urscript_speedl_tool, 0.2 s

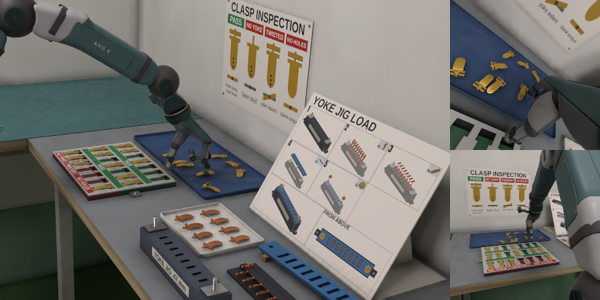R -57 638 1556, -18 98 -6, 94 19 30, 57, tips 15 -2 125, 15 96 126, 6 43 74. Base. Camera 672, 2 35 94, 100 -6 0

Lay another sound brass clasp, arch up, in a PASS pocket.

speedl(in_tool([0.013, 0.082, -0.010, -0.29, -0.17, -0.23]), a=5)
rq_move(143)
set_thumb([0.001, 0.040, -0.037])
set_index([-0.003, -0.043, -0.042])
set_middle([0.000, 0.000, 0.000])
set_base([0.000, 0.000, 0.00])
